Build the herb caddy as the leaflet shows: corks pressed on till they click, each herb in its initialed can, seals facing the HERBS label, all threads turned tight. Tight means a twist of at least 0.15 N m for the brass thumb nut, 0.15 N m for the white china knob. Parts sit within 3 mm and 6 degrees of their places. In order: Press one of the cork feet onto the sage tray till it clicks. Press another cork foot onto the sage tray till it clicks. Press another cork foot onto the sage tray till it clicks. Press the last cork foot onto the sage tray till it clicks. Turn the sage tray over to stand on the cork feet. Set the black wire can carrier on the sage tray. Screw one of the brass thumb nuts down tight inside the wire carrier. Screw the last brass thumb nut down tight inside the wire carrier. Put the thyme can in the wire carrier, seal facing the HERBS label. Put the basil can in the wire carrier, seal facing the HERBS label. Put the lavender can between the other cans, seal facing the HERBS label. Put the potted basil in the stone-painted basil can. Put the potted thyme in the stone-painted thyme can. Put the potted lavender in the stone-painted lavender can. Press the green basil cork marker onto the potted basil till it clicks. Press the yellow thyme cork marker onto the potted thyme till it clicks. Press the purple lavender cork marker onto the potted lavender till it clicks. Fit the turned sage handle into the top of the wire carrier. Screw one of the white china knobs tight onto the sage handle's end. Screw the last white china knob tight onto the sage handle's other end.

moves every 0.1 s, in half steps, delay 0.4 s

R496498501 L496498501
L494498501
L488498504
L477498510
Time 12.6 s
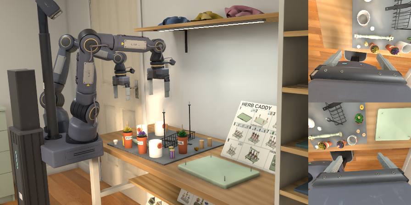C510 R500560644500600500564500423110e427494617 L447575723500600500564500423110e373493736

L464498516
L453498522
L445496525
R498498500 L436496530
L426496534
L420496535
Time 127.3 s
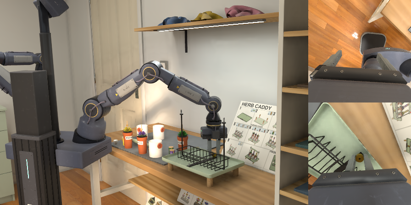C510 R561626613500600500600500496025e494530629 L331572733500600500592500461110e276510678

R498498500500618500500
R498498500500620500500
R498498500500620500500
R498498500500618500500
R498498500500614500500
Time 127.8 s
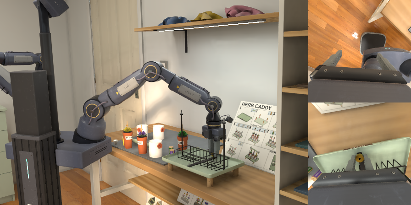C510 R561626613500600500543500410025e495530635 L331572733500600500592500461110e276510678

R498498500500616500500
R498498500500618500500
R498498500500618500500
R498498500500616500500
R498498500500616500500
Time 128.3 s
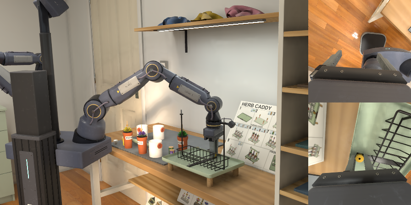C510 R561626613500600500438500421025e497531640 L331572733500600500592500461110e276510678

R498498500500618500500
R498498500500618500500
R498498500500620500500
R498498500500618500500
R498498500500618500500
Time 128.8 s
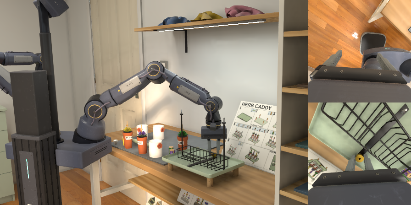C510 R561626613500600500402500520025e499533646 L331572733500600500592500461110e276510678

R498498500500618500500
R498498500500604500500
R498498500500582500500
R498498500500552500500
hold
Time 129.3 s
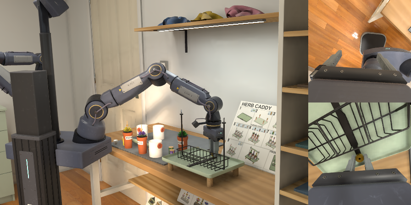C510 R561626613501600500474500597025e500535652 L331572733500600500592500461110e276510678

hold
R498498500500500500500
hold
R498498500500500500510
R498498500500500500508
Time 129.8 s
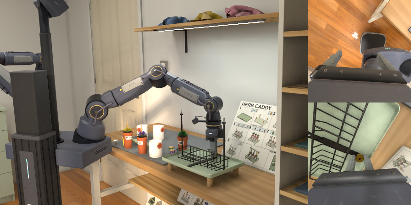C510 R561626613500600499537500593025e501538655 L331572733500600500592500461110e276510678

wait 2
R498498500500486500500
R498498500500464500500
R498498498500434500500
R498498498500406500500
R498498498500390500500
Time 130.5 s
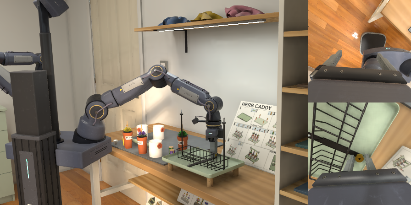C510 R561626614500600500537500593033e501538655 L331572733500600500592500461110e276510678

R498498500500384500500
R498498500500382500500
R498498500500382500500
R498498500500380500500
R498498500500382500500
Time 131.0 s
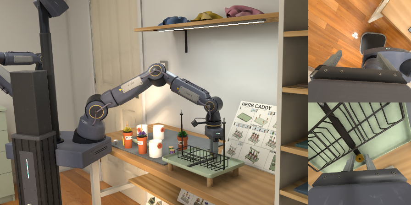C510 R561626613500600500470500595033e500535652 L331572733500600500592500461110e276510678

R500496500500382500500
R498496500500382500500
R498498500500382500500
R498500500500384500500
R498498498500384500500
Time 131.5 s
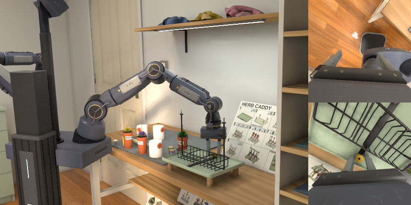C510 R561626614500600500401500515033e498532646 L331572733500600500592500461110e276509678

R498498498500384500500
R498498500500384500500
R498498500500382500500
R498498500500384500500
R498498500500384500500
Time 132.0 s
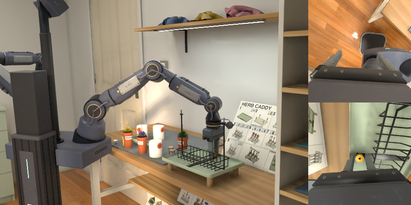C510 R561626613500600500442500418033e497530640 L331572733500600500592500461110e276509678

R498498500500384500500
R498498500500384500500
R500498500500382500500
R500496500500384500500
R498498500500384500500
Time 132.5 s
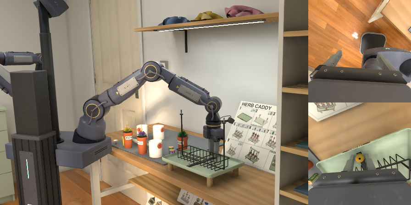C510 R560626613500600500548500412033e495530634 L331572733500600500592500461110e276509678

R498498500500382498500
R498498500500398498500
R498498500500418500500
R498498500500448500500
R498498498500480500500
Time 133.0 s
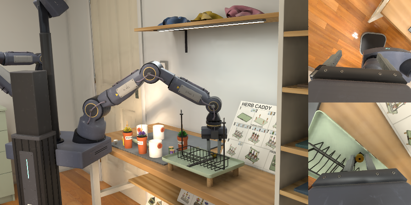C510 R561626613499600500600501503033e494530628 L331572733500600500592500461110e276509678

R498498500500496500500
hold
hold
R500498500500500500467
hold
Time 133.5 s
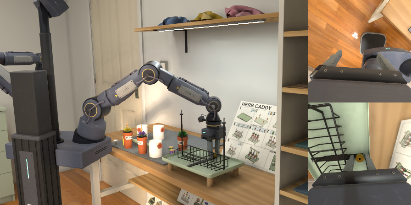C510 R560626613500600500579500561033e493530625 L331572733500600500592500461110e276510678

R498498502
hold
hold
hold
R498498500500514500500
R498498500500538500500
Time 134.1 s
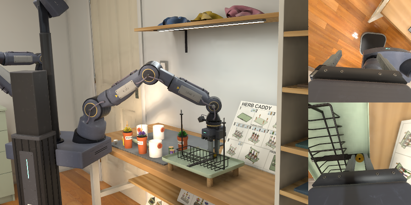C510 R561626613499600500579501562025e493530625 L331572733500600500592500461110e276510678

R498498500500566500500
R498498500500594500500
R498498500500610500500
R498498500500618500500
R498498500500618500500
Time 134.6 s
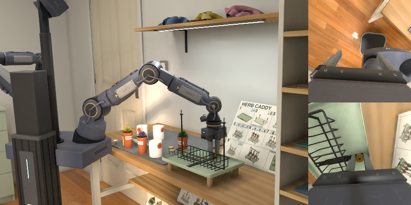C510 R561626613499600500589501545025e493530626 L331572733500600500592500461110e276510678

R498498500500616500500
R498498500500618500500
R498498500498618500500
R498498500498618500500
R498498500500616500500
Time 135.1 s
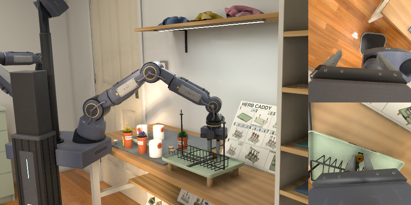C510 R561626613500600500584501445025e494530631 L331572733500600500592500461110e276510678

R498498500500620500500
R498498500500618500500
R498498500500616500500
R498498500500616500500
R498498500500616500500
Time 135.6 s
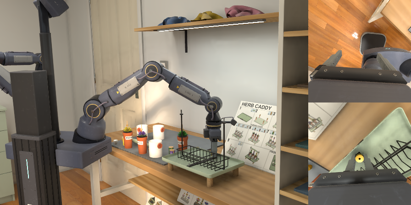C510 R561626613500600500488500401025e496530637 L331572733500600500592500461110e276510678

R498498500500616500500
R498498500500616500500
R498498500500618500500
R498498500500618500500
R498498500500616500500
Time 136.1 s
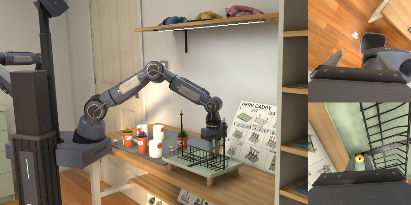C510 R561627613500600500406500466025e498532643 L331572733500600500592500461110e276510678

R498498500500616500500
R498498500500616500500
R498498500500616500500
R498498500500620500500
R498498500500606500500
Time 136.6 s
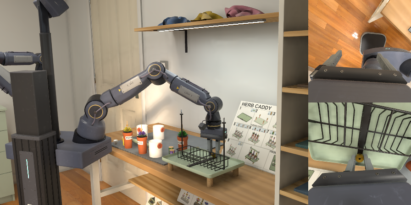C510 R561627613500600500428500569025e499534649 L331572733500600500592500461110e276510678

R498498500500580500500
R498498500500552500500
R498498500500522500500
hold
hold
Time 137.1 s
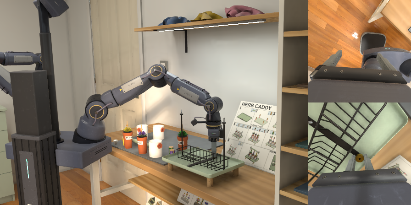C510 R561627613500600500522500598025e501537654 L331572733500600500592500461110e276510678

R498498500500500500510
R498498500500500500508
hold
hold
R498498500500496500500
R498498500500476500500
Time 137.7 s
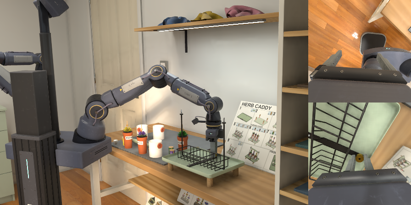C510 R561627613500600499537500593026e501538655 L331572733500600500592500461110e276510678

R498498498500450500500
R498498498500420500500
R498498500500396500500
R498498500500386500500
R498498500500382500500
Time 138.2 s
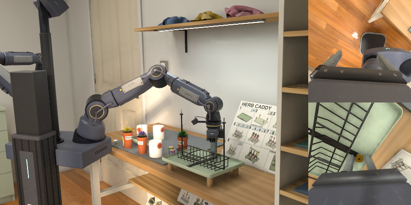C510 R561627614500600499525500597033e501537655 L331572733500600500592500461110e276510678

R498498498500384500500
R498496500500380500500
R498498500500384500500
R498498500500384500500
R500498498500384500500
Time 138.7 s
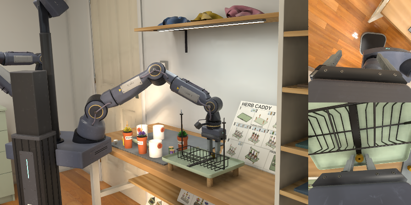C510 R561627613500600499431501573033e500534650 L331572733500600500592500461110e276509678

R498498500500382500500
R498498500500386500500
R498498500500382500500
R498498500500382500500
R498498500500382500500
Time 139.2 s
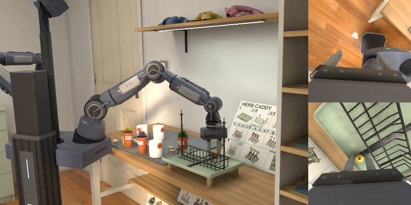C510 R561627613500600500404500472033e498532644 L331572733500600500592500461110e276509678

R498498500500382500500
R498498500500382500500
R498498500500384500500
R498498500500384500500
R498498500500382500500
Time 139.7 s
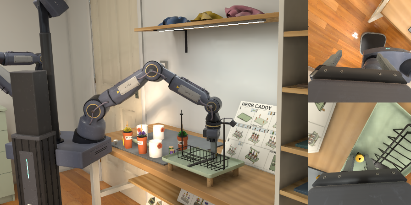C510 R561627614500600500483500401033e496530638 L331572733500600500592500461110e276509678

R498498500500382500500
R498496498500384500500
R500496500500384500500
R500498500500382498500
R498500500500388498500
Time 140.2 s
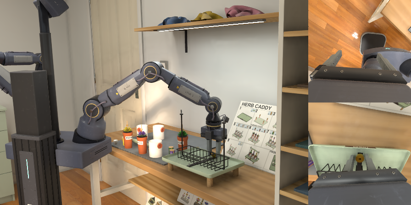C510 R560627613500600500581501441033e495530632 L331572733500600500592500461110e276509678

R498498500500408500500
R498498500500436500500
R498498500500466500500
R498498500500488500500
hold
